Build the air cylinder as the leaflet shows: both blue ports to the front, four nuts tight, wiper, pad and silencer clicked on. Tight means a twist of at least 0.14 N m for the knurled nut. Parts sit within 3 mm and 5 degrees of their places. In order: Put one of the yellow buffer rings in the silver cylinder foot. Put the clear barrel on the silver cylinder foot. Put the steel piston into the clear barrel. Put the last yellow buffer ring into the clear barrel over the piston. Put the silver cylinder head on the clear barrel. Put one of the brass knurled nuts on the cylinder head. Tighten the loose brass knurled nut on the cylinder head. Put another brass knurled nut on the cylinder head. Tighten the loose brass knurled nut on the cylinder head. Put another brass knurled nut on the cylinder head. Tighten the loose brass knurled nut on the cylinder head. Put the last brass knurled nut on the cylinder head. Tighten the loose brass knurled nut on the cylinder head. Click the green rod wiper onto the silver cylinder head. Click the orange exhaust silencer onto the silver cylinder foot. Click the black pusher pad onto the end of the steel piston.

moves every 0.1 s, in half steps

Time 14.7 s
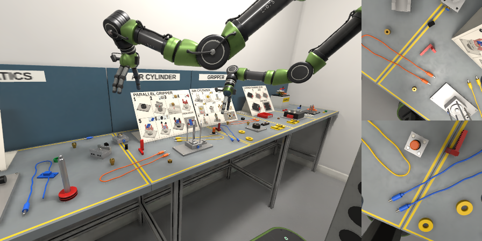C517 R567555498491600500539504592126t500425646i512574647m488574647e648497460 L442518427490599504533500595126t500575645i512426647m488426647e524485392

R504498499 L504498499
R513492501505504505500
R527480501515510510500
R552464502527520522500 L504496499
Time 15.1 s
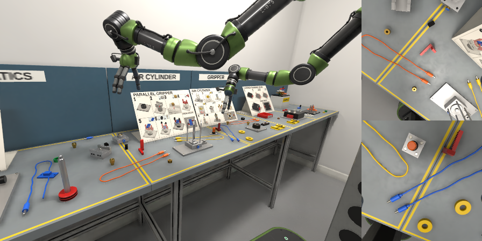C517 R569553498488599504541501591126t500425646i512574647m488574647e650499459 L442518427490599504533500595126t500575645i512426647m488426647e524485392

R578448503540528531500
R595436505547534537500
R605428504552536539500
R609424505555538541500
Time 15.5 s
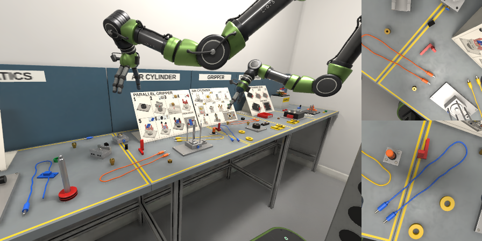C517 R583544500473591532558489581126t500425646i512574647m488574647e670510444 L442518427490599504533500595126t500575645i512426647m488426647e524485392

R610424507555540543500
R606424508555540543500
R602426509555538541500
R591434506549534536500
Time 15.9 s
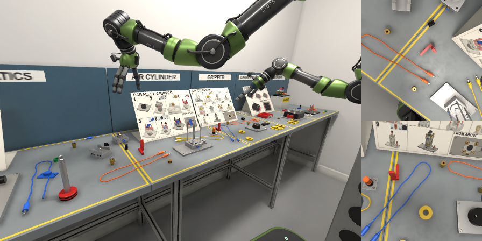C517 R598532502465570563577483562126t500425646i512574647m488574647e692515425 L442518427490599504533500595126t500575645i512426647m488426647e524485392

R574446505541528530500
R551464503529520521500
hold
R513490501
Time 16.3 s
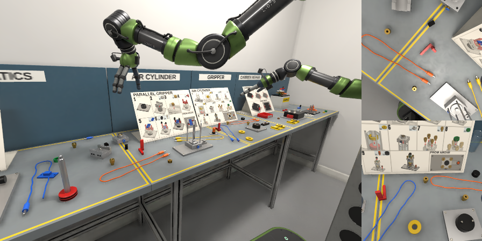C517 R606526502466556576585483551126t500425646i512574647m488574647e704513415 L442518427490599504533500595126t500575645i512426647m488426647e524484392

hold
R504498499502500501500
hold
hold
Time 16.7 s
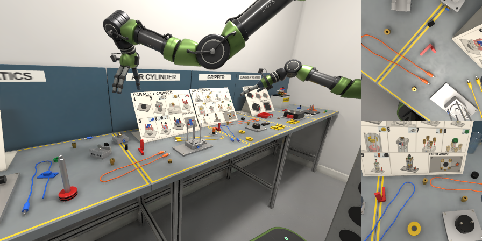C517 R606526503466555576585483550126t500425646i512574647m488574647e705513414 L442518427490599504533500595126t500575645i512426647m488426647e524484392

hold
R504504499 L504502499
R502514499e499514502 L502512499e498512501
R502530499e499530502 L502528499e498528501
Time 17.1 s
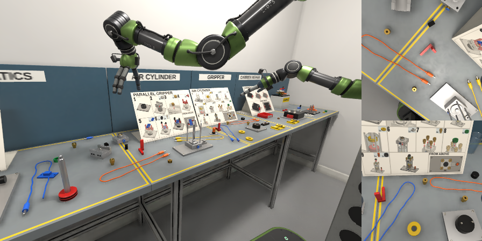C517 R606527502465554577585483550126t500425646i512574647m488574647e705513414 L442519427490599504533500595126t500575645i512426647m488426647e524485392

R502546499e499546502 L502544499e500544500
R504560499e500554500 L504558499e500554500
R504566499e500556500 L504564499e502558499
R504564499e500558500 L504562499e502558499
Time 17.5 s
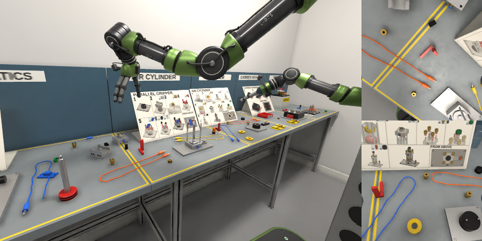C517 R606537502465554576585483550126t500425646i512574647m488574647e705521414 L442529427490599504533500595126t500575645i512426647m488426647e524493392

R504558499e498558501 L504556499e500556500
R504554499e499558502 L504554499e498556501
R502554499e499558502 L504552499e498556501
R502556499e499558502 L502556499e498556501
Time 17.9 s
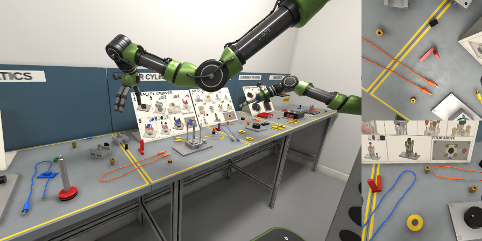C517 R606546503465554576585483550126t500425646i512574647m488574647e705530414 L442538427490599504533500595126t500575645i512426647m488426647e524502392

R502558499e499558502 L502556499e498556501
R502556499e499558502 L502554499e498556501
R504556499e498558501 L504554499e500556500
R504552499e499558502 L504550499e498556501
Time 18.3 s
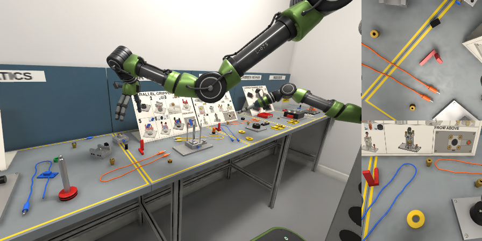C517 R606555503465554576585483550126t500425646i512574647m488574647e705539414 L442547427490599504533500595126t500575645i512426647m488426647e524511392

R504544499e497558503 L504544499e498554501
R502532499e495548504 L502530499e496542501
R502516499
hold
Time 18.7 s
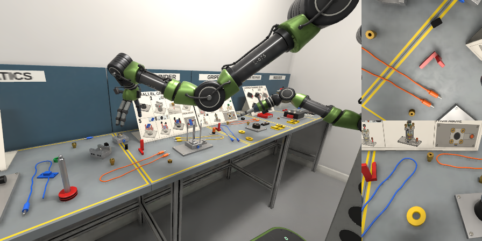C517 R606560503465554576585483550126t500425646i512574647m488574647e705547414 L442552427490599504533500595126t500575645i512426647m488426647e524518392

hold
hold
R504518499t500503500i500497500m500497500 L501494475502496506500
R502536499t500512500i500488500m500488500 L498488449502492514500
